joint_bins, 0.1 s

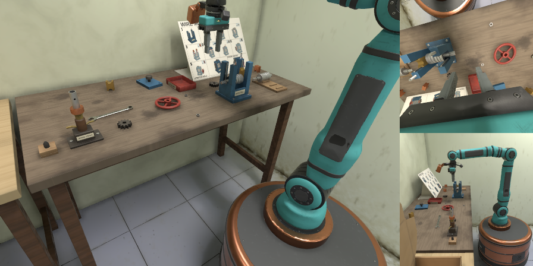R joints -36 -9 103 -1 86 11, 471 298 1019, 1 -1 -100, -42 91 -1, 44. Base. Camera -460 532 1257, 81 -18 -55, -18 -98 4

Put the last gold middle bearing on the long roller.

122 135 123 129 126 122 101 128 128 128
